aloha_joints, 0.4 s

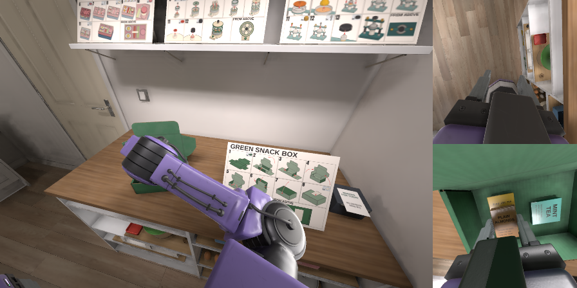R joints 115 -11 -31 65 49 -61 46, 641 -345 49, 9 -13 -99, -79 -61 0, 51. L joints 108 44 82 118 -66 -98 105, 484 112 166, 34 0 -94, -1 -100 0, 60. Torso joints 747. Base. Head -59 36. Camera 95 -75 618, 42 -69 -59, -86 -52 0
[1.886, 0.763, 1.424, 2.066, -1.150, -1.718, 1.830, 0.64, 2.007, -0.195, -0.536, 1.139, 0.857, -1.070, 0.807, 0.54, 0.747, 0.000, 0.000, 0.000, -1.028, 0.630]

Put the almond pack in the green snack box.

[1.886, 0.762, 1.424, 2.066, -1.150, -1.719, 1.830, 0.64, 2.008, -0.197, -0.535, 1.142, 0.857, -1.068, 0.806, 0.67, 0.747, 0.000, 0.000, 0.000, -1.028, 0.630]
